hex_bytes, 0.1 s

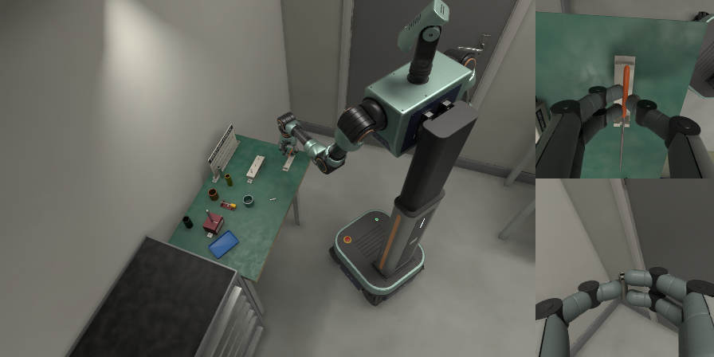R 468 1406 1561, -34 21 92, 93 23 29, 2, tips 0 -11 130, 12 8 131, -12 8 131. L -59 1471 1188, -1 100 -3, 92 0 -40, 0, tips 0 9 145, 12 -8 146, -12 -8 146. Base. Camera 1533, -10 81 57, 99 12 0

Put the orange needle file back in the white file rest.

8598BB79F79985177BFF3800800800800800800800800800800801836800800800FFF800800800800800800800800800800800800
